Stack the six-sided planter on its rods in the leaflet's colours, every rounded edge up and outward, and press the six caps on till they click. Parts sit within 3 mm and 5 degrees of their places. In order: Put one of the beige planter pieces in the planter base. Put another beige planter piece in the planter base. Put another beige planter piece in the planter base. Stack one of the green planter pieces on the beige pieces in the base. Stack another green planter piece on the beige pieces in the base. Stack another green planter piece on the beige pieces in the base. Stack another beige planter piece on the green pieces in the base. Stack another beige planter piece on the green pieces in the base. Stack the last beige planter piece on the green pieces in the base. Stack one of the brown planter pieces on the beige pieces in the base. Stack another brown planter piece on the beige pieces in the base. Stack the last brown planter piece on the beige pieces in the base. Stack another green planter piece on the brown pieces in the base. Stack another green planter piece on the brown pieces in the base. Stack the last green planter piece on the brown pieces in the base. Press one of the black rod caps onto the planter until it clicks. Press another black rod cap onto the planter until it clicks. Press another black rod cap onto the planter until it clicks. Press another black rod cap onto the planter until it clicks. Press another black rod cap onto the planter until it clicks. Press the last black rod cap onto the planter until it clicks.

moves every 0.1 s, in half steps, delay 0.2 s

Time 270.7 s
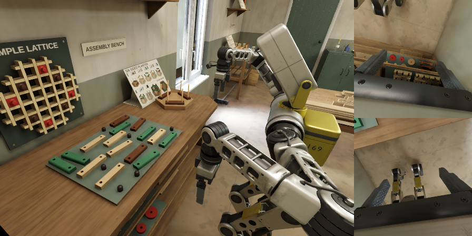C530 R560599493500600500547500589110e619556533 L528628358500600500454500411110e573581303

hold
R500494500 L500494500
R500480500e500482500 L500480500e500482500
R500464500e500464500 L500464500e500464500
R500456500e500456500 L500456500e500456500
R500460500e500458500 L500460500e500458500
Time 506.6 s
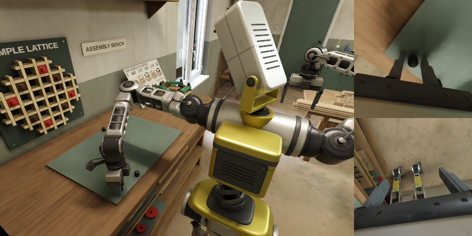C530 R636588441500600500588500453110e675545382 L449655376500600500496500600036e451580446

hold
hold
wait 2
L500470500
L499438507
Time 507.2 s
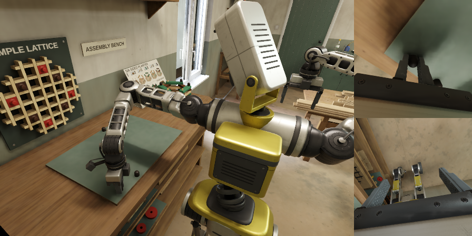C530 R636588441500600500588500453110e675545382 L449655376500600500496500600021e451580446

L499426540
L499430576501498498500
L500448604501492498500
L497468620500490500500
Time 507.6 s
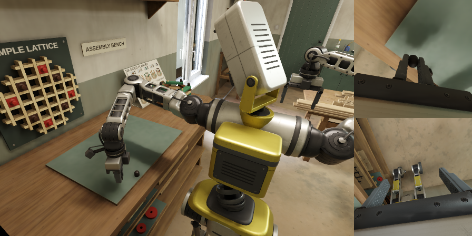C530 R636588441500600500588500453110e675545382 L449642382500600500495500600021e454575451

L497480624500488500500
L498482626501488498500
L501482625501486498500
L507480625500486500500
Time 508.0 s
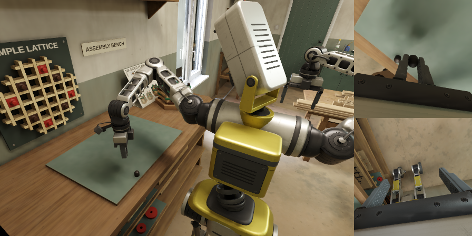C530 R636588441500600500588500453110e675545382 L448635408500600500487500599021e475559469

L518480623500484500500
L526480622501484498500
L537480618503484500500
L547480615503482500500
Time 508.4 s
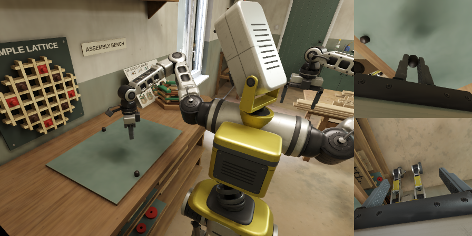C530 R636588441500600500588500453110e675545382 L451631436500600499477501597021e501554479

L552480615501482498500
L555482612501482498500
L555482612500482500500
L554480613500482500500
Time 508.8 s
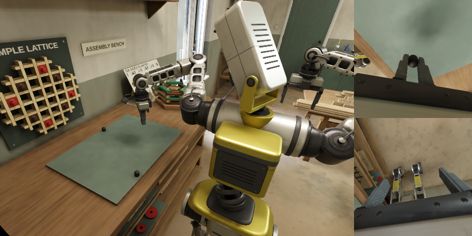C530 R636588441500600500588500453110e675545382 L461627461500600500464500593021e526556481

L554480613501482498500
L554480613503482500500
L554480613503484500500
L554480613501484498500
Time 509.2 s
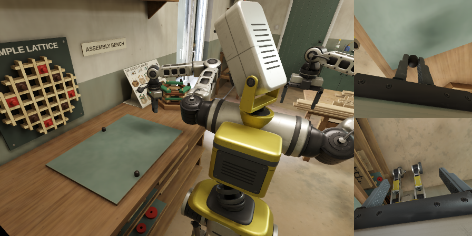C530 R636588441500600500588500453110e675545382 L473622486500600499452501588021e543560478

L552482612501484498500
L552480612501484498500
L554480613503486500500
L551480614502486501500
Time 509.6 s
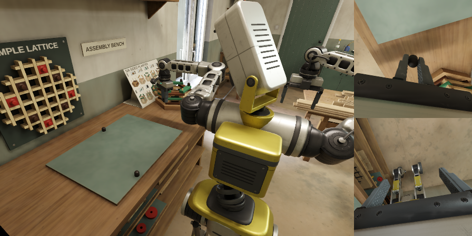C530 R636588441500600500588500453110e675545382 L485618511500600499442501582021e549563476

L549480609503488500500
L544482603503488500500
L535486581
L524490557501494498500
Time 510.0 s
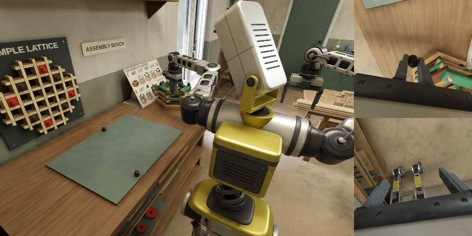C530 R636588441500600500588500453110e675545382 L497614535500600500435500576021e544565479

L509494530
hold
hold
L497498500
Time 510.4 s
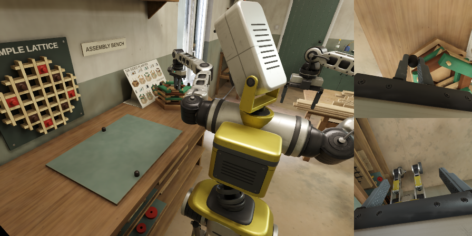C530 R636588441500600500588500453110e675545382 L502612546500600500432500573021e535566482

hold
B502500500
B510500500
B525500500
B539500499
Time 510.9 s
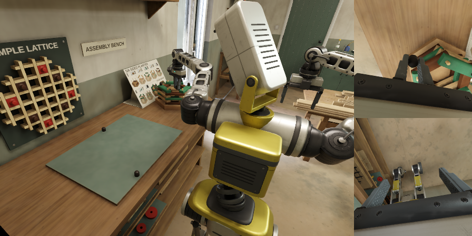C530 R636588442500600500588500453110e676545383 L502612546500600500432500573021e535566482

B548500499
B547500499
B539500500
B524500500
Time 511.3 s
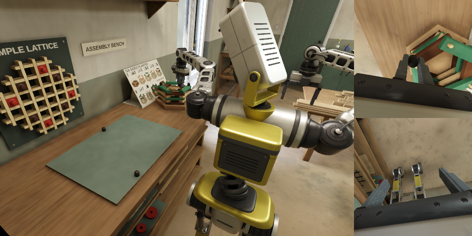C530 R643588455500600500588500453110e683545396 L509612559500600500432500573021e542566496

hold
hold
hold
hold
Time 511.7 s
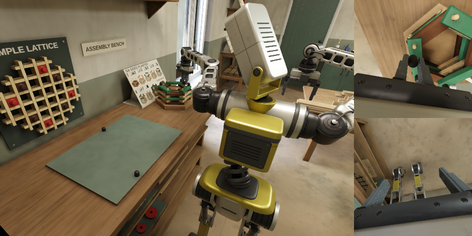C530 R649588466500600499588500453110e688545406 L515612570500600500432500574021e548566506

hold
hold
hold
L492514494
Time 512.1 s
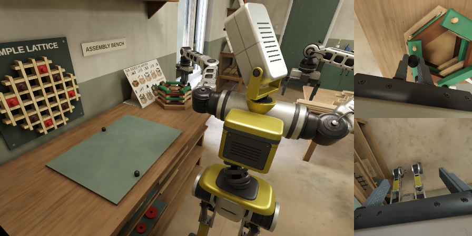C530 R648588465500600500588500453110e688545406 L514612569500600500432500573021e547566506

L484528488
L487528490
L496522495
L498518499
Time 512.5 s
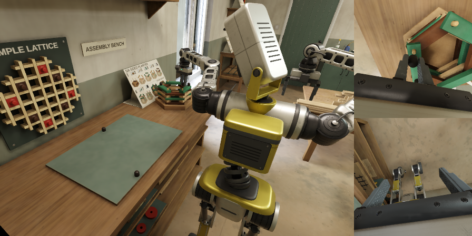C530 R648588465500600500588500453110e688545406 L513615568500600500432500573021e549567506

L498514499
L498512499
L500510500
L502508501
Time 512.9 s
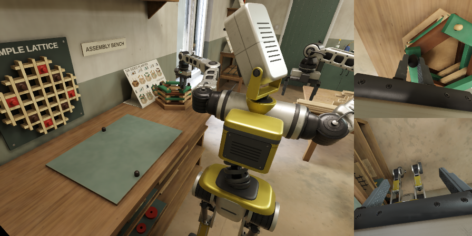C530 R648588465500600500588500453110e688545406 L512619567500600500432500574021e550569506

hold
hold
hold
hold
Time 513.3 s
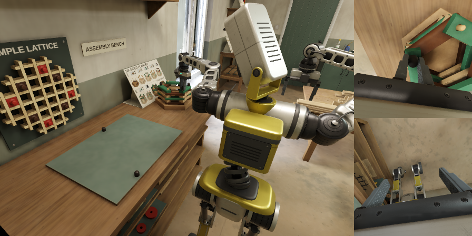C530 R648588465500600500588500453110e688545406 L512621567500600500432500573021e550570506

hold
L501498498
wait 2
L501506498
L501512498
L501516498
L502516497
L502518497
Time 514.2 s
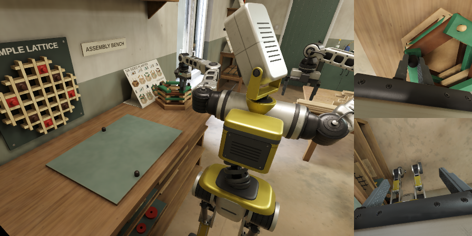C530 R648588465500600500588500453110e688545406 L512622567500600501432500573021e550570506

L502516497
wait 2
L502506497
L502498497
L502496497
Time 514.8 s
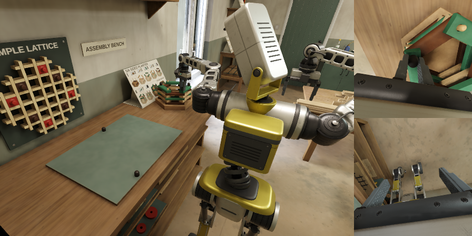C530 R648588465500600500588500453110e688545406 L512622567500600501432499574021e550571506

hold
hold
L502498497498500499515
L502500497
hold
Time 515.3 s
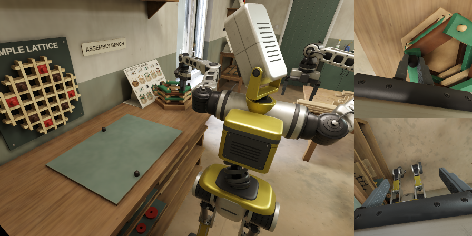C530 R648588465500600500588500453110e688545406 L512622567500600501432500574021e550570506

hold
hold
hold
hold
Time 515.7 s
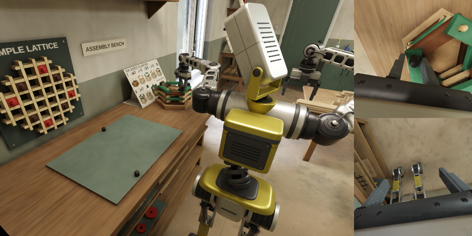C530 R648588465500600500588500453110e688545406 L512622567500600500432500574036e550570506

L498470499
L497442490
L487444452
L473466411
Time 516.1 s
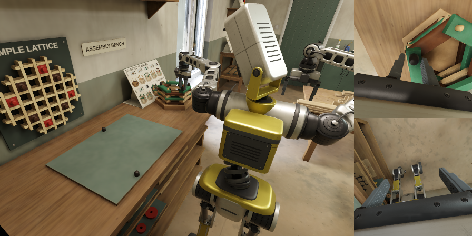C530 R648588465500600500588500453110e688545406 L512618567500600500432500574036e550569506

L461488391500498500500
L452508386
L447520385
L445522386499498502500
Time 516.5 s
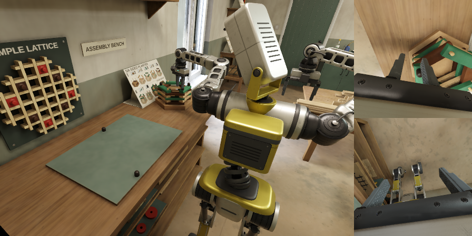C530 R648588465500600500588500453110e688545406 L506612547501600501432500573036e559563501

L443524387e498492499
L442526389
L443526387497498500500
L443526387
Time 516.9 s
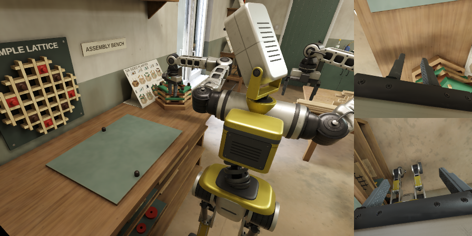C530 R648588465500600500588500453110e688545406 L494616523501600501431500572036e562562499

L442524389
L442524389500498500500
L442524389
L443524387499498502500
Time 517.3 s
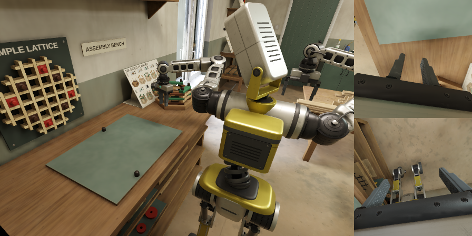C530 R648588465500600500588500453110e688544406 L481622498501600501430500571036e554561502

L445524389
L445524389499498502500e389490502
L450526385
L460526382499498502500
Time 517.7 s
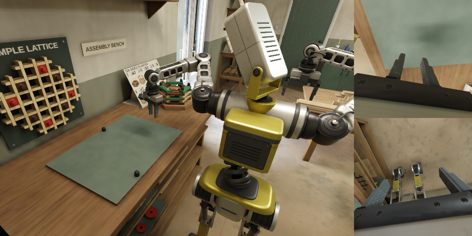C530 R648588465500600500588500453110e688545406 L469627474501600501429500571036e535559506

L469524380
L479524380499498502500
L489524377
L498522376
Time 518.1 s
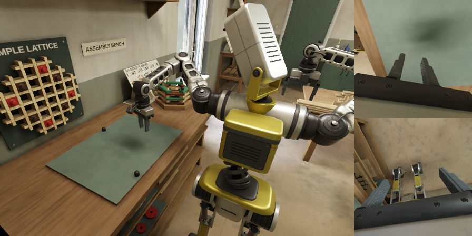C530 R648588465500600500588500453110e688545406 L461633447501600501428500569036e508558502

L500522376499498502500
L502524377
L502524380
L502522387500498500500
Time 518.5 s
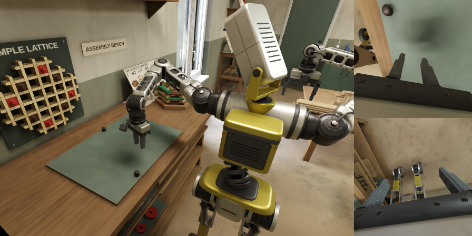C530 R648588465500600500588500453110e688545406 L461638420500600501427499568036e482565490

L503516411
L502510438
L501504470
hold
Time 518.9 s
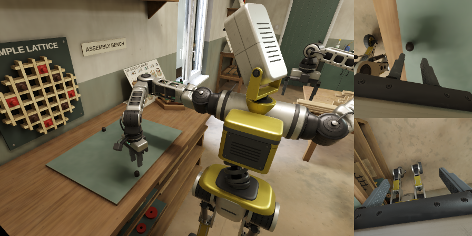C530 R648588465500600500588500453110e688545406 L462642398500600501427500568036e464579471

L500500500
hold
L500504500
L500522500
L500540500498500499500
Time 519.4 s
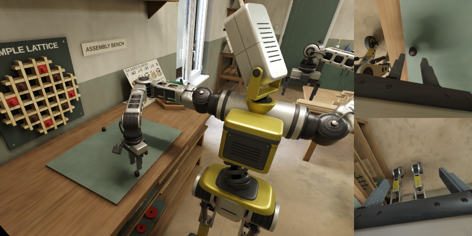C530 R648588465500600500588500453110e688545406 L462642396500600501427500568036e462581468

L502546501
L499542502
L500534500
L500524500
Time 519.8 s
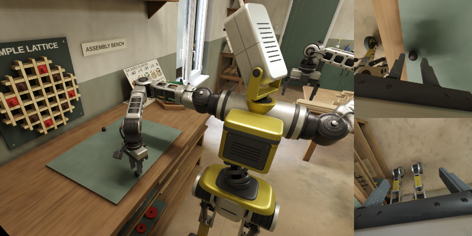C530 R648588465500600500588500453110e688545406 L462649396501600500427500568036e462582467

L502512501
hold
hold
hold
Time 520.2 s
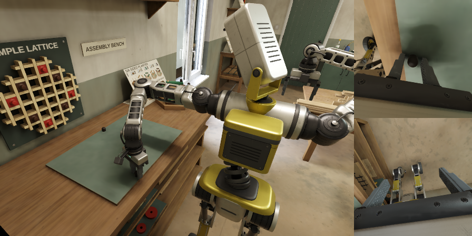C530 R648588465500600500588500453110e688545406 L462655396501600500427501568036e462583466

L498500499500500500477
hold
hold
hold
hold
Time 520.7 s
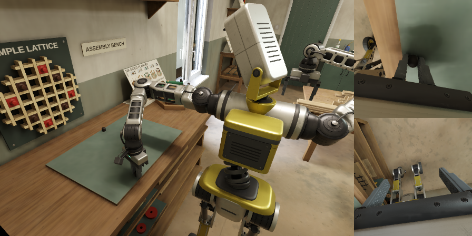C530 R648588465500600500588500453110e688545406 L461655396501600500427500568021e462583466

L500500500500500500492
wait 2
L500470500
L501440506
L497426536
L493428571
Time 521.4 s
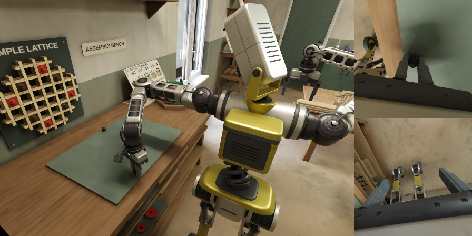C530 R648588465500600500588500453110e688545406 L461650396500600500427501568021e462583467

L492446598
L493466613501502498500
L493476619
L495478620500502500500e605454574
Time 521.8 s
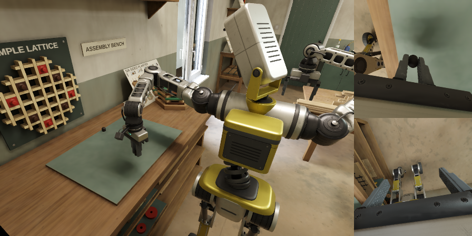C530 R648588465500600500588500453110e688545406 L460637413500600500427500568021e471572480

L496478622e609468565
L501478622
L509478621501502498500
L518478620
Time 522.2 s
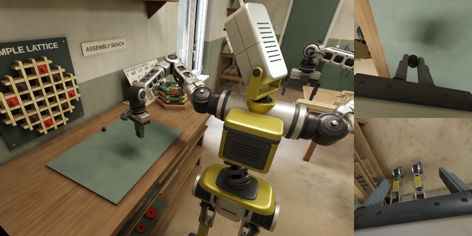C530 R648588465500600500588500453110e688545406 L459632440500600499428501569021e494561497

L523478620
L527480618502502501500
L530480617
L530478617
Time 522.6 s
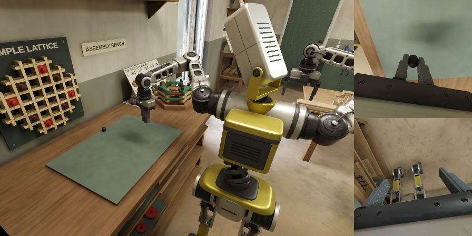C530 R648588465500600500588500453110e688545406 L463627466500600499428501570021e519558505

L530478617501502498500
L530478617
L530478617
L530478617
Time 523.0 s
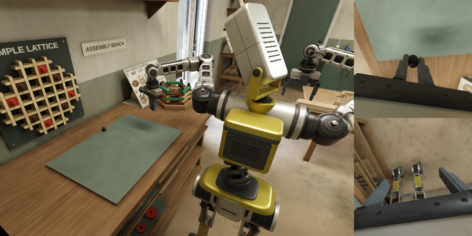C530 R648588465500600500588500453110e688545406 L470623492500600499430501571021e539560506

L530478617503502500500
L530480617
L530480617500502500500
L529478616
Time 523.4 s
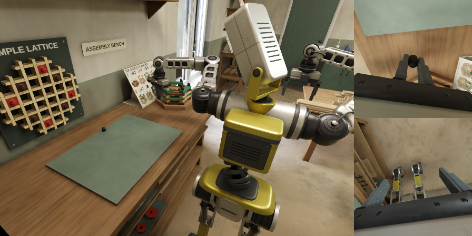C530 R648588465500600500588500453110e688545406 L477618518500600500430500572021e547562505

L527480618
L525484618503502500500
L521488613
L517492605
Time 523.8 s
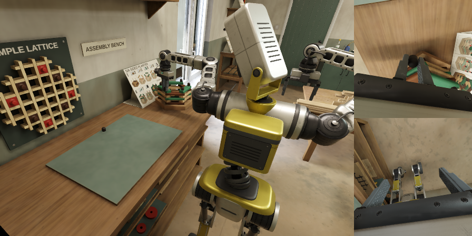C530 R648588465500600500588500453110e688545406 L483613544500600499431501572021e545563506

L512496585
L505498562
L501498534
hold
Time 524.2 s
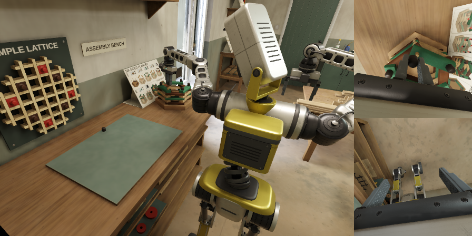C530 R648588465500600500588500453110e688545406 L487612565500600499432501573021e532566508

hold
hold
hold
hold
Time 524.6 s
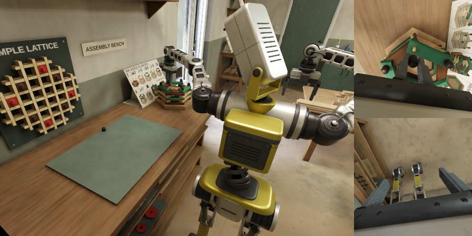C530 R648588465500600500588500453110e688545406 L488612568500600500432500573021e527566508

L497500500
hold
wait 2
L492516494
L487532487
